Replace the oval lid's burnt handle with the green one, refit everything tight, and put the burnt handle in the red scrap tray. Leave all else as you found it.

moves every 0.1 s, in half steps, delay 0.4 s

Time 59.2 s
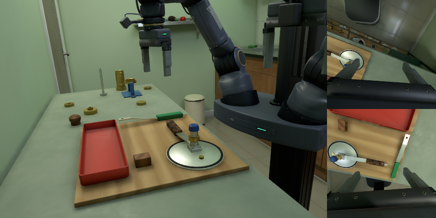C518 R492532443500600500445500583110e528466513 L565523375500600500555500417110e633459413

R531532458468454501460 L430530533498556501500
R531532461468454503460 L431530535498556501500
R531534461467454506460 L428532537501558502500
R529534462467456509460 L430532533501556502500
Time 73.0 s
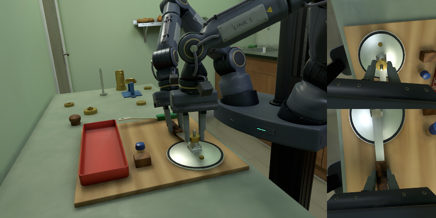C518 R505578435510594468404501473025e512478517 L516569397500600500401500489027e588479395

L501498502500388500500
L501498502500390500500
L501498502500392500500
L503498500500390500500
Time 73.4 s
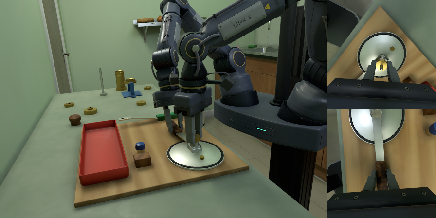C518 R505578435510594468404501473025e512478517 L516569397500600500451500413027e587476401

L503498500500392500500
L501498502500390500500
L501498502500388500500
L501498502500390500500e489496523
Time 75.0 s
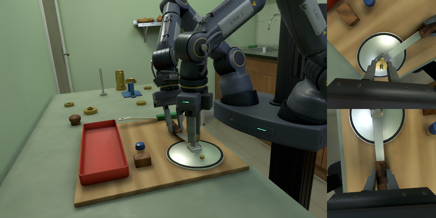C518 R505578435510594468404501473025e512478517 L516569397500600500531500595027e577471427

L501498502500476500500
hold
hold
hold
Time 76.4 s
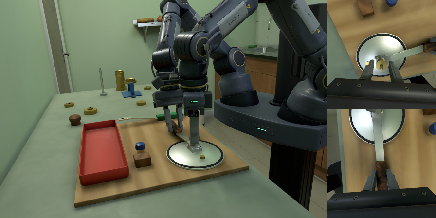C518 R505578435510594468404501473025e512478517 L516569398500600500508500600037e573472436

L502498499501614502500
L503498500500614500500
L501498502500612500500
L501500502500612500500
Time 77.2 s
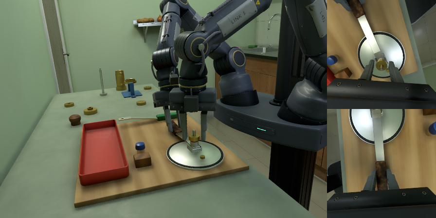C518 R505578435510594468404501473025e512478517 L516569398500600500594500466037e580471420

L501500502500612500500
L501498502500614500500
L501498502500614500500
L501498502500614500500
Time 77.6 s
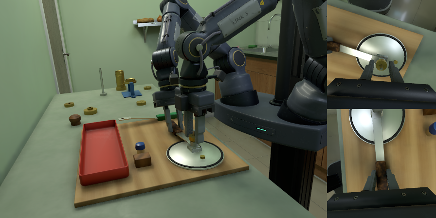C518 R505578435510594468404501473025e512478517 L516569397500600500545500411037e583472412

L503500500500612500500
L503500500500612500500
L501498502500614500500
L501498502500614500500
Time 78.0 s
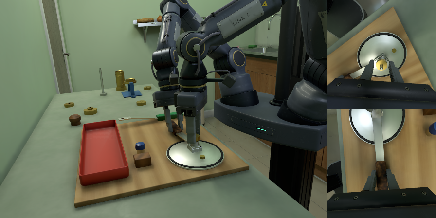C518 R505578435510594468404501473025e512478517 L516568398500600500462500408037e585474406

L503500500500614500500
L501500502500614500500
L501498502500616500500
L501498502500614500500
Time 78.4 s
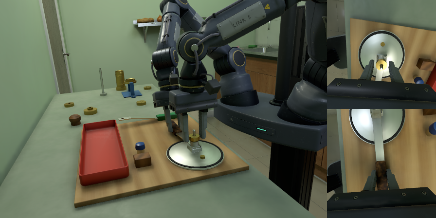C518 R505578435510594468404501473025e512478517 L516568398500600500402500479037e587476400

L503498500501610502500
L503498500501606502463
L501500502500568500500
L501500502
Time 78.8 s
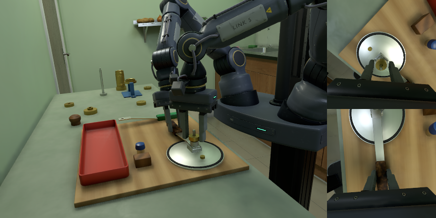C518 R505578435510594468404501473025e512478517 L516568398501600500420501561037e588480394

hold
L501498502
hold
hold
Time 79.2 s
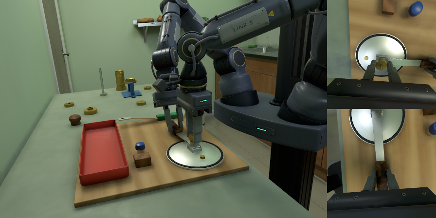C518 R505578435510594468404501473025e512478517 L516569398500600500470500595027e589483390

L501498502500452500500
L501498502500404500500
L501498502498388501500
L501498502498388501500
L501498502500386500500
L501498502500386500500
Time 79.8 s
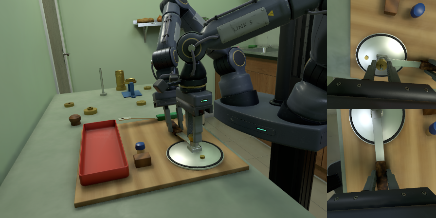C518 R505578435510594468404501473025e512478517 L516569398500600500456500590027e589482391

L501498502500388500500
L501498502500386500500
L501498502500386500500
L501498502500386500500
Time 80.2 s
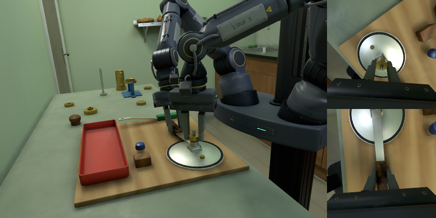C518 R505578435510594468404501473025e512478517 L516569398500600500403500526027e588478396

L501498502500386500500
L501498502500386500500
L501498502500386500500
L501498502500388500500
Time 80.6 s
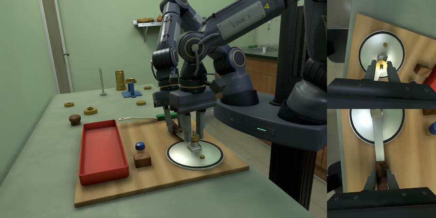C518 R505578435510594468404501473025e512478517 L516569398500600500417500444027e586475402

L501498502500390500500
L503498500500386500500
L503498500500384500500
L501498502500388500500
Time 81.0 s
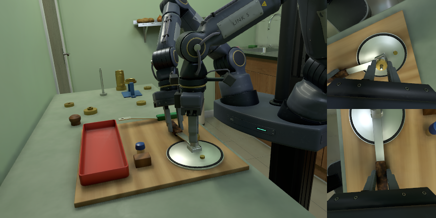C518 R505578435510594468404501473025e512478517 L516568398500600500490500401027e584473408

L501498502500386500500
L501498502500384500500
L501498502500388500500
L501498502500388500500
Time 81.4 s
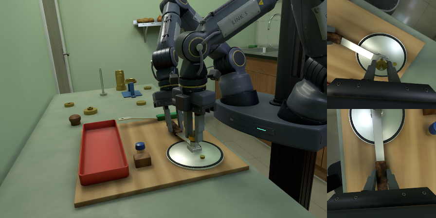C518 R505578435510594468404501473025e512478517 L516568398500600500560500420027e582471415

L501498502500388500500
L501498502500388500500
L501498502500388500500
L501498502500388500500
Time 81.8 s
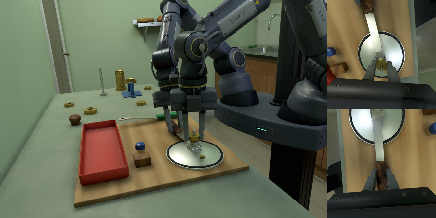C518 R505578435510594468404501473025e512478517 L516568398500600500600500505027e580470422

L501498502500386500500
L501498502500386500500
L501498502500386500500
L503498500500394500510e476518542
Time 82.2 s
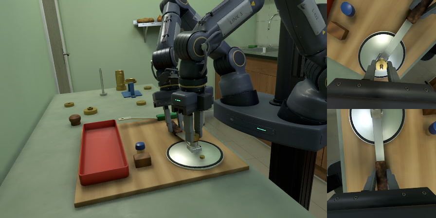C518 R505578435510594468404501473025e512478517 L516568398500600500570500571027e576471430

L503498500500432500500
L503498500500476500500
hold
L503498500
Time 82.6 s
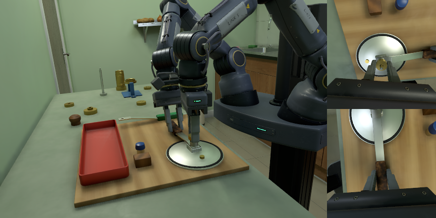C518 R505578435509594468404501473025e512478517 L516568398500600500493500600027e572473438

hold
hold
hold
L503498500500548500500
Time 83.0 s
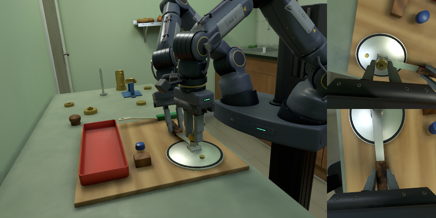C518 R505578435510594468404501473025e512478517 L516568398500600500453500588037e570474442

L503498500500596500500
L503498500500612500500
L503500500500612500500
L500500500500610500500
L500498500501612502500
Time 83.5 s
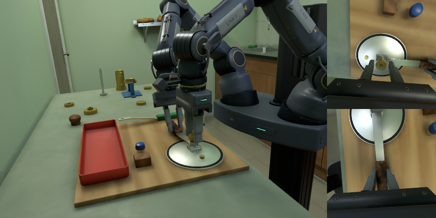C518 R505578435510594468404501473025e512478517 L516568398500600500477500597037e571474441

L503498500501614502500
L503498500500614500500
L503498500500616500500
L501498502500614500500
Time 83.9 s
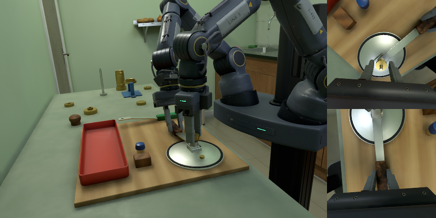C518 R505578435510594468404501473025e512478517 L516568398500600500549500587037e575471432

L503498500500612500500
L503498500500612500500
L503500500500612500500
L501500502500614500500
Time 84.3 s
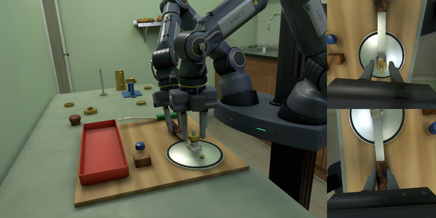C518 R505578435510594468404501473025e512478517 L516568398500600500600500508037e579470424

L501498502500612500500
L501498502500614500500
L503498500500612500500
L503498500500616500500
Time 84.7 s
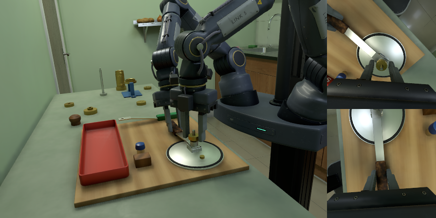C518 R505578435510594468404501473025e512478517 L516568398500600500572500431037e582471416

L503500500500614500500
L501500502500612500500
L501498502500612500500
L501498502500612500500
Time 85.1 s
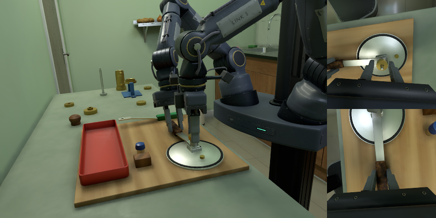C518 R505578435510594468404501473025e512478517 L516568398500600500505500400037e584472410

L503500500500612500500
L503500500500614500500
L501498502500614500500
L501498502500612500500
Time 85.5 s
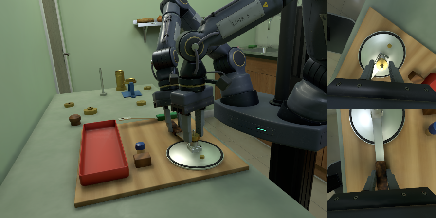C518 R505578435510594468404501473025e512478517 L516568398500600500427500432037e586475403

L503498500500612500500
L503500500501616502500
L501500502501616502500
L501498502500604500463
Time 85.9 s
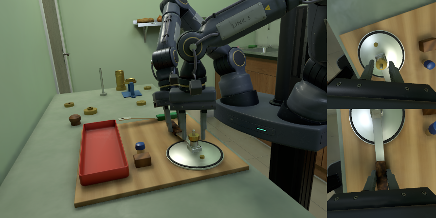C518 R505578435510594468404501473025e512478517 L515568398500600500402500521037e587478398

L501498502500566500500
L500498500500522500500
hold
hold
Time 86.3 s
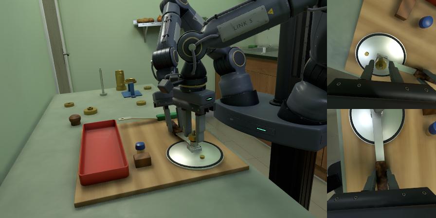C518 R505578435510594468404501473025e512478517 L516568398500600500452500588037e589481392

hold
hold
hold
L502498503500452500500
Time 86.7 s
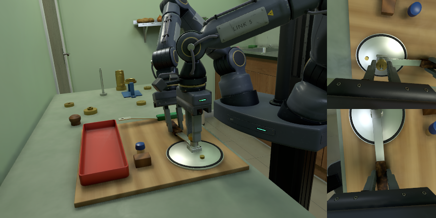C518 R505578435510594468404501473025e512478517 L515568398500600500470500595027e589483390

L502498503500404500500
L501498504500388500500
L501498504500386500500
L501498504500386500500
L501498504500384500500
L501498504500388500500
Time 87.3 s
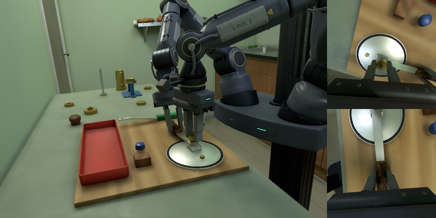C518 R505578435510594468404501473025e512478517 L516568398500600500439500579026e589481392

L501498504500386500500
L501498504500386500500
L501498504500384500500
L501498504500386500500
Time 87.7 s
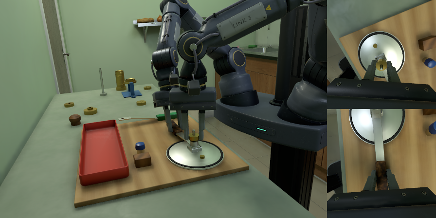C518 R505578435510594468404501473025e512478517 L516568398500600500401500516026e587478398

L501498504500386500500
L500498503500386500500
L500498503500386500500
L500498503500386500500
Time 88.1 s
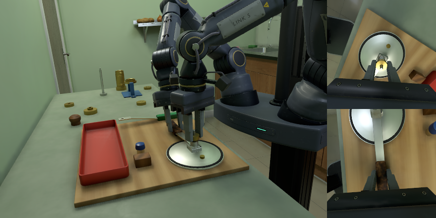C518 R505578435510594468404501473025e512478517 L516568398500600500431500428026e586475404

L500498503500384500500
L500498503500388500500e484494539
L500498503500386500500
L501498504500388500500
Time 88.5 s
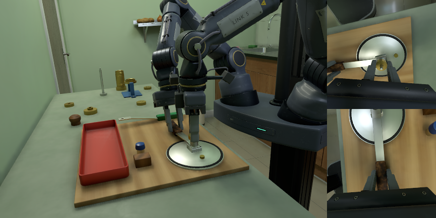C518 R505578435509594468404501473025e512478517 L516568398500600500509500400026e584472410

L501498502500388500500
L501498502500386500500
L501498502500386500500
L502498503500388500500
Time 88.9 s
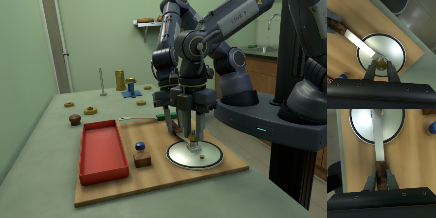C518 R505578435509594468404501473025e512478517 L516568398500600500576500435026e581471418

L502498503500388500500
L501498502500386500500
L501498502500386500500
L501498502500388500500
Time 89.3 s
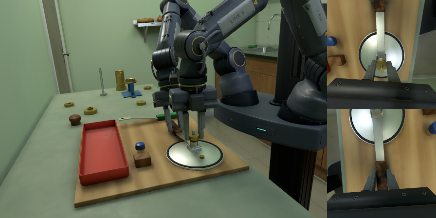C518 R505578435509594468404501473025e512478517 L516568398500600500597500526026e578470425

L502498503500388500500
L502498503500386500500
L502498503500396500500e474520543
L501494502500436500500e479516535
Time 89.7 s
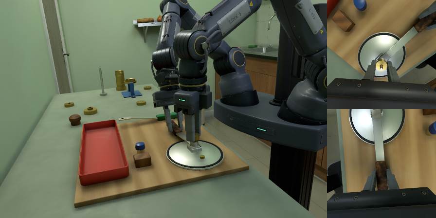C518 R505578435510594468404501473025e512478517 L516568398500600500544500590026e575471433

L501490502500478500500
L501492502e496504508
Le498504504
hold
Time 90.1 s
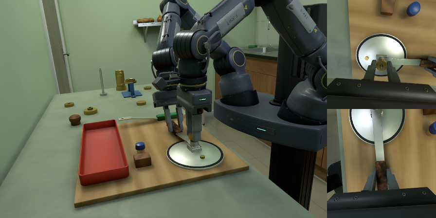C518 R505578435510594468404501473025e512478517 L516568398500600500462500593026e571474442

hold
L502484503
L502472503e501498509
L501466502e499502516
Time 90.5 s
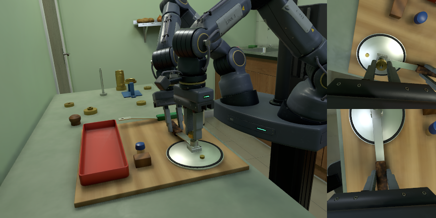C518 R505578435510594468404501473025e512478517 L515567398500600499453501588026e569475445

L500468500e499502508
L492476489500506500500e495504489
L482484471500514500500e483514473
L464494454500522500500
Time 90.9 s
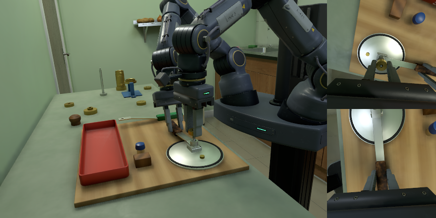C518 R505578435510594468404501473025e512477517 L515564398500600499453500588026e570475446

L451504442500526500500
L448522439500528500500
L451536439501530502500
L457548447501528502500
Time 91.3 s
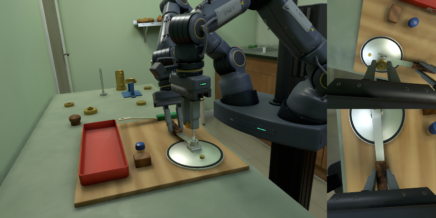C518 R505578435509594468404501473025e512478517 L514559396500600500456500590026e569476445

L463556455500526503500
L475556469500516503500
L487550482
L495536494
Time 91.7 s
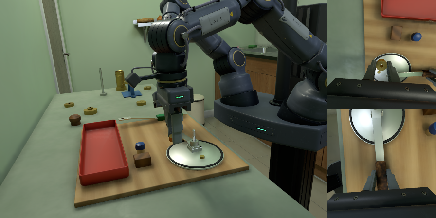C518 R505578435510594468404501473025e512478517 L502563382501600500478500597026e560487432

L500524500
L504512502
L503504500500500500518
hold
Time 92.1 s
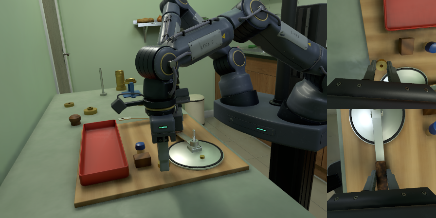C518 R505578435510594468404501473025e512477517 L495575375500600500490500599026e555497423

L503500500
hold
hold
hold
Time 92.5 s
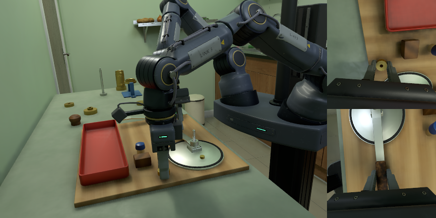C518 R505578435510594468404501473025e512477517 L495579375500600500490500599026e554499423

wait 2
L503476500
L505452504500502500497
L516432518500506500500
L530422535500510500500
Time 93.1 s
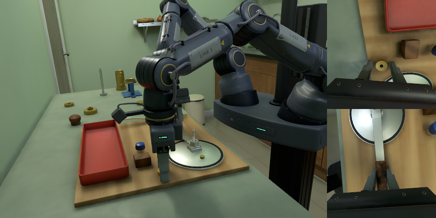C518 R505578435510594468404501473025e512478517 L495579375500600500490500599044e554499423

L548430552500512500500
L560450565499512498500
L566470574499512498500e550434565
L564486572500512500500e549446561
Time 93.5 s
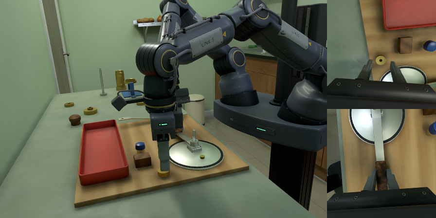C518 R505578435510594468404501473025e512477517 L497570376500600500492500600041e556494425

L551500557500510500500
L532510534
L516510515500502497500
hold
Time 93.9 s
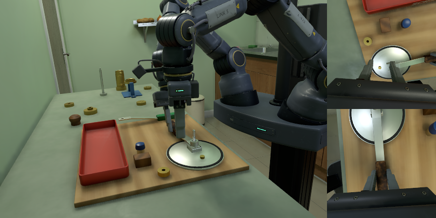C518 R505578435510594468404501473025e512477517 L508559389500600500501500600041e567478437

hold
hold
L503512498501500502493
L504526495
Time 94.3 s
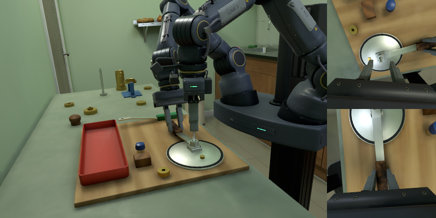C518 R505578435510594468404501473025e512478517 L516560398500600500506500600041e573472444

L502532496
L503532500
L501532502
L501530502
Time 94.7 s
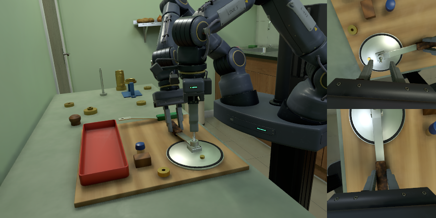C518 R505578435510594468404501473025e512478517 L516561398500600500506500600041e573472443

L503520500
L503510500
hold
hold
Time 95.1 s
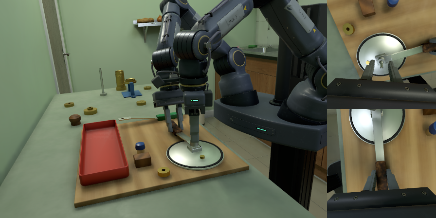C518 R505578435510594468404501473025e512478517 L516569398500600500506500600034e570475442

L503498500500500500466
hold
hold
hold
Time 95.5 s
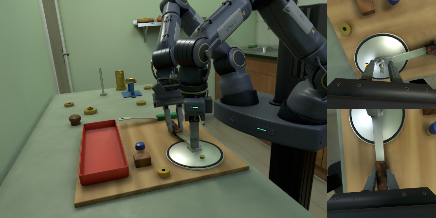C518 R505578435510594468404501473025e512478517 L516572397500600500506500600034e569476442

hold
hold
hold
hold
L501486502
